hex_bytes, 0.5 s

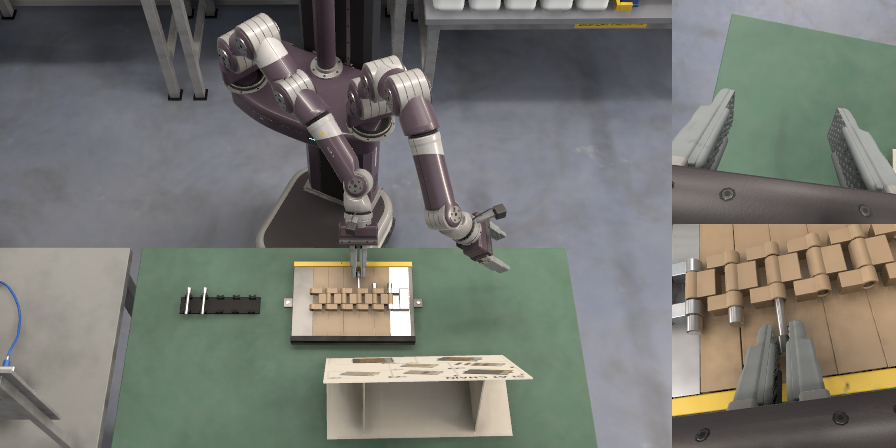R 24 1738 900, -1 70 -72, -100 0 1, 11. L 355 1614 885, 67 74 0, -1 1 -100, 77. Base. Camera 1775, -2 86 51, 100 2 0

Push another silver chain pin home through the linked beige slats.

86E800874800800800FF88008008008008008002EE800800800
